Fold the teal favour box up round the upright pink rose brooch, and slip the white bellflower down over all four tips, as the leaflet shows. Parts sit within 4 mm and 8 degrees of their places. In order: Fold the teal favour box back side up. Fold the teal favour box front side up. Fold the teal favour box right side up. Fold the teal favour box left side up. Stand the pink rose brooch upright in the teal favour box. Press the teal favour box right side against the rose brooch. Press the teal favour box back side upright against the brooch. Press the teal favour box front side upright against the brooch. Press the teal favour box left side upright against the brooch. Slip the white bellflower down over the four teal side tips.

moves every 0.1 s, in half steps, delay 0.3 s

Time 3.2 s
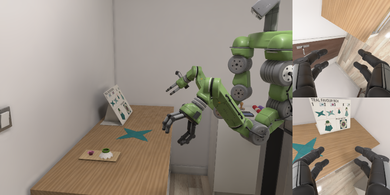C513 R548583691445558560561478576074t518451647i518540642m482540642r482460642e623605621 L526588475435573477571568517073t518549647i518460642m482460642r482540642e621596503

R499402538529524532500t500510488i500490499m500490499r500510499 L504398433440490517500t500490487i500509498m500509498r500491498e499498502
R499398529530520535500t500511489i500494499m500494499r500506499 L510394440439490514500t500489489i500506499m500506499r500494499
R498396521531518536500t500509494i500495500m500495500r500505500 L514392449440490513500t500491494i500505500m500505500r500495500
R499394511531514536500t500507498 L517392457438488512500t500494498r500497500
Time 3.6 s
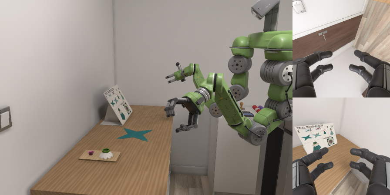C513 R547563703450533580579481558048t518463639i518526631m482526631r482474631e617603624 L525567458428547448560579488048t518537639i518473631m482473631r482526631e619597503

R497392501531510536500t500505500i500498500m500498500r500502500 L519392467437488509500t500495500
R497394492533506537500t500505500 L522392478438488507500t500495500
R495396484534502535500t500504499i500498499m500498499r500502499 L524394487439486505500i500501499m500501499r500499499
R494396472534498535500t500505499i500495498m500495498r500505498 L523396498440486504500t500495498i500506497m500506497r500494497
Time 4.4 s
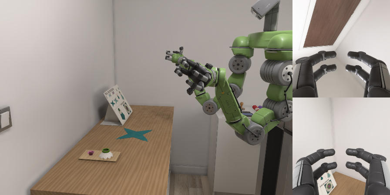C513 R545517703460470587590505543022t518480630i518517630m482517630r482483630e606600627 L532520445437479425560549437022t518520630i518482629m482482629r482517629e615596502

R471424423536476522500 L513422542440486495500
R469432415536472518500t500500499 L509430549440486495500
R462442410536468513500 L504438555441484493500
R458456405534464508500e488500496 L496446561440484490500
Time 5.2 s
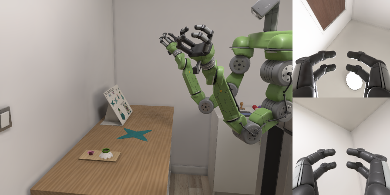C513 R531485670452424544566501575024t518480630i518520631m482520631r482480631e599598626 L535487464446429454576483437024t518520630i518480631m482480631r482520631e612595502

R492498480505492498500 L500494513487498498500
R492500480505492498500 L498494513490498497500
R490500479505492498500 L498496513490498497500
R491500482505492498500 L498498513490498497500
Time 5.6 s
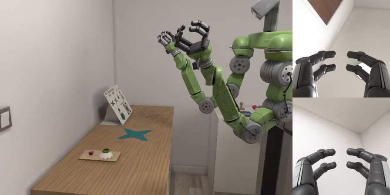C513 R526484661447421532558495581025t518480630i518520631m482520631r482480631e599597625 L534484471446424464578471444024t518520630i518480631m482480631r482520631e613594502

R492498480505492498500 L500494513487498498500
R495498479505492498500 L498494513487498498500
R495496479505492498500 L499496511490498497500
R492498476508490497500 L499494515488498496500
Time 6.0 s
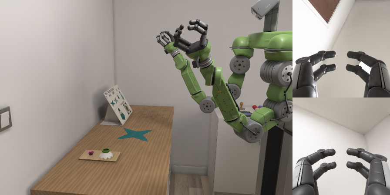C513 R524484657445421526553491584025t518480630i518520631m482520631r482480631e600596624 L533484474445422469578465448024t518520630i518480631m482480631r482520631e614593503

R485502459512484495500 L493496528479494494500
R477506439514476489500 L488498541468492493500
R467510428515472487500 L482500549462492490500
R457522420515468483500 L472508560455490487500
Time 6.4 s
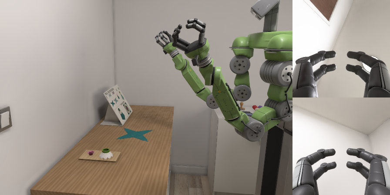C513 R521484653443421520548487587025t518480630i518520631m482520631r482480631e608588620 L532483477444421476578458453024t518520630i518480631m482480631r482520631e615592503

R450536412516464477500 L465518570445490484500
R450548412515464470500e496498498 L461528574442490482500e525462504
R455554415514466467500e495502497 L460538572442490482500e508480502
R459562421512468463500e495500497 L458550566443490480500e498492499
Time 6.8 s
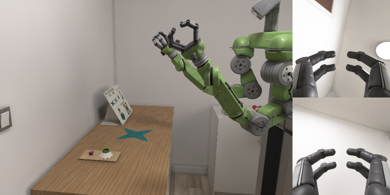C513 R513488636432427499527474593025t518480630i518520631m482520631r482480631e618574615 L527483489438422495577441475024t518520630i518480631m482480631r482520631e620586504

R461570425510472462500e493500496 L459558560442490478500e493498496
R467576432509474460500e493502496 L459568555442492478500e488502496
R470580438507476459500e490504497 L458576548443494476500e490500497
R476582445506480456500e491504500 L459584542443494476500e492496498
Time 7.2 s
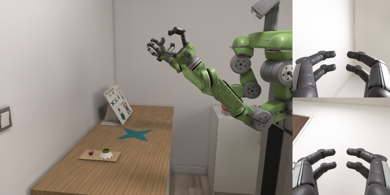C513 R502502617419446475496463593025t518480630i518520631m482520631r482480631e617575614 L517493505428434520568428509024t518520630i518480631m482480631r482520631e623581505

R479588452507484454500e487508498 L463590538444494474500e487500498
R485592459507488454500 L468598529444496474500e486504497
R490592466505490453500 L471602521445496472500e488500496
R496592471504494453500 L479604512445498472500
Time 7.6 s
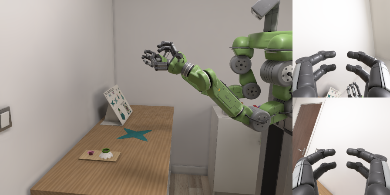C513 R495521604412474460470464588025t518480630i518520631m482520631r482480631e615576614 L507511516417460538555428543024t518520630i518480631m482480631r482520631e621581504

R503598477504496453500 L484610505445498471500
R508598484504500451500 L489612495445500471500
R512594490504504451500 L494610490448502470500
R515592496505506453500 L503610481449502468500
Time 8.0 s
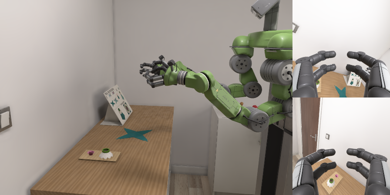C513 R493543597411506454454475585025t518480630i518520631m482520631r482480631e616573612 L501534520411494546540443572024t518520630i518480631m482480631r482520631e619581504

R521592502505508453500 L511610474447502467500
R528586507507512454500 L519606467447504467500e487502498
R531582513509514455500e497502496 L526600462450504466500e485504499
R533578519511516456500 L532596453451504464500
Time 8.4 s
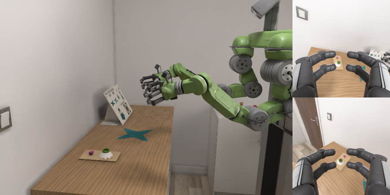C513 R495565595418538457450489586025t518480630i518520631m482520631r482480631e616573611 L500560517414531541531467589024t518520630i518480631m482480631r482520631e619580504

R534570521510518458500 L535586453455506464500
R524542514506512474500 L524552470471504477500
R511514505 L510516489
hold
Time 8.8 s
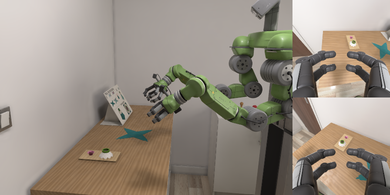C513 R502583599430565469458499591025t518480630i518520631m482520631r482480631e616573610 L506583508428564526529494595024t518520630i518480631m482480631r482520631e618581504

hold
hold
hold
R503498499
L504498500
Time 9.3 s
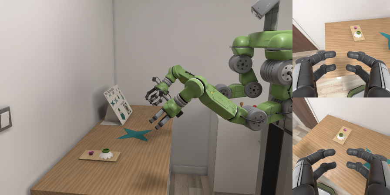C513 R504587600435571473462500592025t518480630i518520631m482520631r482480631e616573610 L508587505433571521530500595024t518520630i518480631m482480631r482520631e617580504

hold
hold
L502498501
R503498499
B502499497
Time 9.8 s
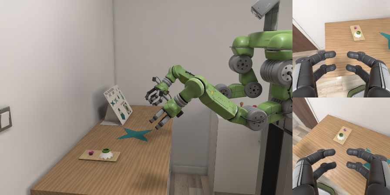C513 R504587600435571473462500592025t518480630i518520631m482520631r482480631e616573610 L508587505433571521530500595024t518520630i518480631m482480631r482520631e617580504

B509497489
B520495478
B530492466
B538488455
B544486448
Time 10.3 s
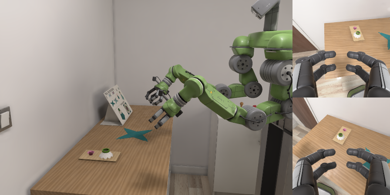C513 R504587602434570474463500593025t518480630i518520631m482520631r482480631e615573611 L507587507433570522531500595024t518520630i518480631m482480631r482520631e615580505

B550484442
B552483439
B553482438
B551483439
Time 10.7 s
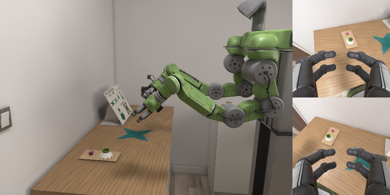C513 R495587625431570482475500597025t518480630i518520631m482520631r482480631e607573621 L486587531436571531543500590024t518520630i518480631m482480631r482520631e593580516

B547485443
B541487451
L506494496500500500500 B535489459
B526492469
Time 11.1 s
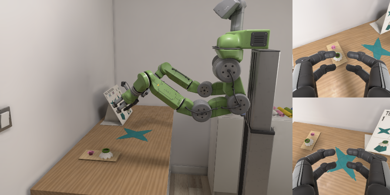C513 R487587663429571495493500600025t518480630i518520631m482520631r482480631e596573637 L460587571443571542559500581024t518520630i518480631m482480631r482520631e564580536

B516496481
hold
hold
hold
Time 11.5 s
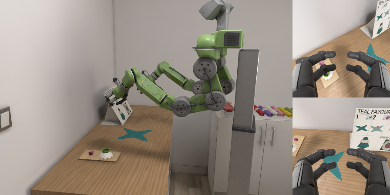C513 R486588689429571504505500600025t518480630i518520631m482520631r482480631e592573649 L448587602449571548568500573024t518520630i518480631m482480631r482520631e546580553

hold
hold
hold
hold
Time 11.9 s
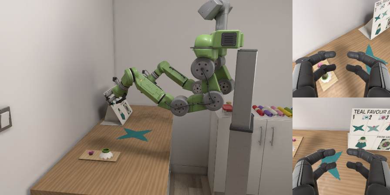C513 R487587690429570505507500600025t518480630i518520631m482520631r482480631e591573650 L448587603449571549569500572024t518520630i518480631m482480631r482520631e545580554

hold
hold
R504498497 L504498497
R501508498e497510501 L501508498e497510501
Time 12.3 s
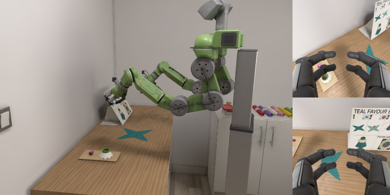C513 R486588691429571505507500600025t518480630i518520631m482520631r482480631e591573650 L447587604449571549569500572024t518520630i518480631m482480631r482520631e544580555

R500524500e497524501 L500524500e497524501
R500540500e500538500 L500540500e500538500
R502548501e500544500 L502548501e502544501
R503550499e501548498 L503550499e503548499
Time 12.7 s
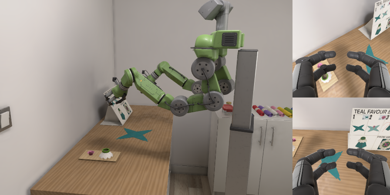C513 R486588690429570505507500600025t518480630i518520631m482520631r482480631e591574650 L448588604449571549569500572024t518520630i518480631m482480631r482520631e544580555

R503544499e500546500 L504546497e500546500
R503542499e499544502 L503542499e500544500
R503540499e497542501 L503540499e497542501
R503540499e497542501 L502540501e497542501
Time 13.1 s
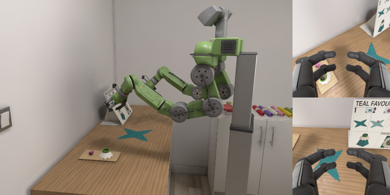C513 R486598691429571505507500600025t518480630i518520631m482520631r482480631e591583650 L447598604449571549569500572024t518520630i518480631m482480631r482520631e545589554

R501540498e497542501 L503540499e497542501
R501534498e497540501 L503534499e497540501
R503520499e496530503 L501520498e495528502
hold
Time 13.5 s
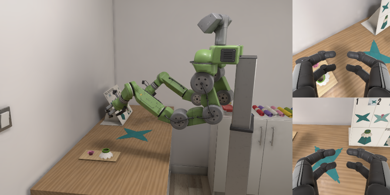C513 R486607691429571505507500600025t518480630i518520631m482520631r482480631e591592650 L448607604449571549569500572024t518520630i518480631m482480631r482520631e545599554

hold
hold
hold
hold
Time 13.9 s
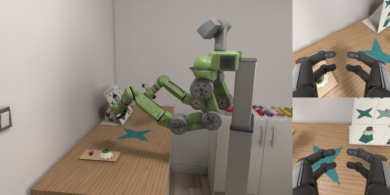C513 R486612691429570505507500600025t518480630i518520631m482520631r482480631e591598650 L447612604449571549569500572024t518520630i518480631m482480631r482520631e544605555

R520520496504486482500e488500510
R539538493511472465500e477500515
R547546492512466459500e470504519 Le497500501
R547546492511466456500e467504517 Le500496500
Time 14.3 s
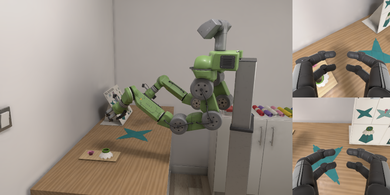C513 R487613690430571504506500600025t518480630i518520631m482520631r482480631e591598650 L447612604449571549569500572024t518520630i518480631m482480631r482520631e544605555

R545546491511466456500e470494512
R545546491512466457500
R546546489512466457500
R546548489512466454500
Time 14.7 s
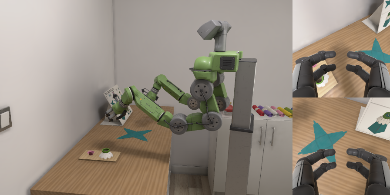C513 R497623689454589497480493598025t518480630i518520631m482520631r482480631e586599653 L447612604449571549569500572024t518520630i518480631m482480631r482520631e544605555

R543548490511466456500
R540556491511468461500
R529572492509480473500
R516580495504492487500
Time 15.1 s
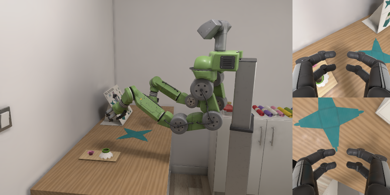C513 R507634687486599498454495589025t518480630i518520631m482520631r482480631e581596654 L448612604449571549569500572024t518520630i518480631m482480631r482520631e545604555

R508556497
R503524499500498500500
hold
hold
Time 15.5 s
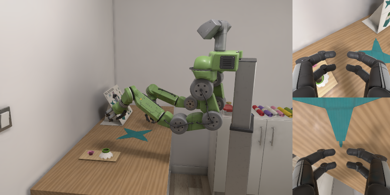C513 R512649686503600501443501582025t518480630i518520631m482520631r482480631e579600652 L447612604449571549569500572024t518520630i518480631m482480631r482520631e545604555

R503498499
hold
R502504501
R503522499
R504542500499502502500
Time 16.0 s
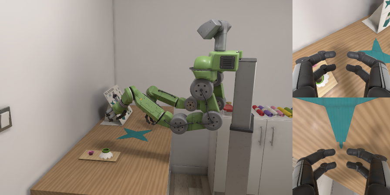C513 R512651685503600501442500582025t518480630i518520631m482520631r482480631e580601652 L447612604449571549569500572024t518520630i518480631m482480631r482520631e545604555

R504550500
R504542500
R503532499502500501500e503524499 Le497498501
R503524499
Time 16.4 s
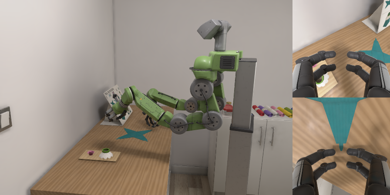C513 R513657686502600501443501582025t518480630i518520631m482520631r482480631e580604652 L447612604449571549569500572024t518520630i518480631m482480631r482520631e545604555

R501514498
R501508498
Rt500500501
hold
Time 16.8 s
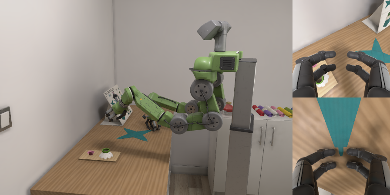C513 R513664686502600502443500582024t518480630i518520630m482520631r482480631e581609652 L447612604449571549569500572024t518520630i518480631m482480631r482520631e545604555

hold
R503506499t500504501i500496501m500495500r500505500
R503504499
R503502499t500504501i500496501m500495500
Rt500503500i500496500m500495500r500505500
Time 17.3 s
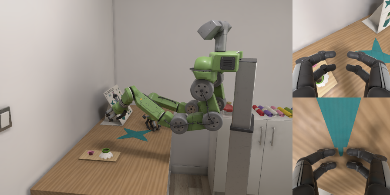C513 R513664686501600502443499582024t518480630i518520630m482520630r482480630e581609652 L448612604449571549569500572024t518520630i518480631m482480631r482520631e545604555

Ri500495500m500495500r500505500
Rt500503500m500495500r500505500
Rt500503501i500496501m500495500r500505500
Rt500503501i500496501m500495500r500505500
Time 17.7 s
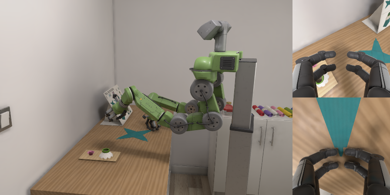C513 R513664686501600501443500582014t518485630i518515630m482514631r482486630e581609652 L447612604449571549569500572024t518520630i518480631m482480631r482520631e545604555

Rt500503501i500496501m500495500r500505500
R503502499t500499500i500499500m500498500r500502500
Rt500501499i500497498m500498498r500502498
Rt500503498i500495497m500496497r500504497
